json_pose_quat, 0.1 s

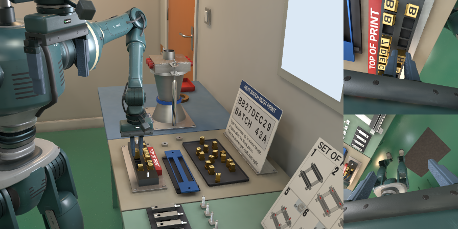R 370 -192 520, 0 0 -100, 0 -100 0, 110. L 170 367 62, 0 1 -100, -76 -65 0, 15. Base. Camera 887 -752 749, -42 82 -38, 89 46 0
{"right": {"position": [0.370, -0.192, 0.520], "rotation": [0.000, -1.000, 0.000, 0.000], "gripper": 0.110}, "left": {"position": [0.170, 0.367, 0.062], "rotation": [0.003, -0.908, 0.419, 0.003], "gripper": 0.015}, "base": [0.000, 0.000, 0.000]}

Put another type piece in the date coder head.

{"left": {"position": [0.171, 0.367, 0.060], "gripper": 0.000}}
